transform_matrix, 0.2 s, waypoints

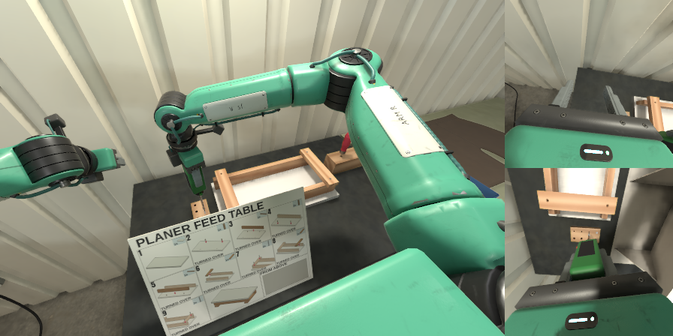R 557 -6 238, 0 -1 -100, -97 -25 0, 42. L 644 212 282, 72 0 -70, -1 -100 0, 60. Base. Head -20 45. Camera 133 -27 664, 66 -25 -70, -35 -94 0
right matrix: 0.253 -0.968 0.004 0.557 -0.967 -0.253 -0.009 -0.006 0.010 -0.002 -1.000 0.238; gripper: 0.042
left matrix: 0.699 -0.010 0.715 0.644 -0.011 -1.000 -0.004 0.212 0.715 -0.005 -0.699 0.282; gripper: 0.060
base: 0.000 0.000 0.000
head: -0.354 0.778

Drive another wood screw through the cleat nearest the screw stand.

right matrix: 0.244 -0.970 0.005 0.566 -0.970 -0.244 0.017 -0.014 -0.015 -0.009 -1.000 0.265; gripper: 0.032
left matrix: 0.699 -0.010 0.715 0.644 -0.010 -1.000 -0.004 0.213 0.715 -0.004 -0.699 0.282
